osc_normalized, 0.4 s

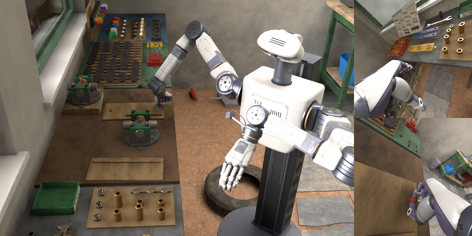R 46 -665 5, 0 0 -100, -91 -41 -1, 1, tips 17 34 106, 18 57 108, 7 43 67, -10 40 59, -21 39 53. L 476 73 214, 0 0 -100, -100 0 0, 96, tips 15 12 123, 21 -106 124, 4 -106 125, -13 -107 122, -28 -104 102. Base. Camera 1386 609 1085, -64 -56 -52, -66 75 1

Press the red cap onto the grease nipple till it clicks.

[0.032, 0.014, 0.157, 0.001, 0.002, 0.042, 1.00, 0.000, 0.000, 0.000, 0.000, 0.000, 0.000, 0.000, 0.000, -0.012, 0.001, 0.005, -0.010, -0.003, 0.007, -0.013, 0.000, 0.000, 0.000, 0.000, 0.000, 0.000, -1.00, 0.000, 0.000, 0.000, 0.000, 0.000, 0.000, 0.000, 0.000, 0.000, 0.000, 0.000, 0.000, 0.000, 0.000, 0.000, 0.000, 0.000, 0.000]
